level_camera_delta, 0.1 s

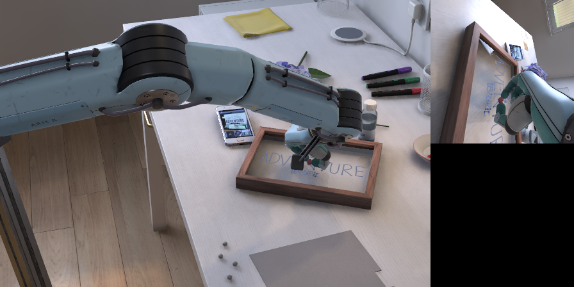R 179 822 1189, 32 90 30, -69 0 73, 4, tips 18 33 106, 18 60 107, 6 45 62, -10 42 56, -22 42 51. Camera 842, -1 55 84, 100 2 0

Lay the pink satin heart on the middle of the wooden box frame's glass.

R500494500500500500502t500498500i500502500m500500500r500499500l501499501
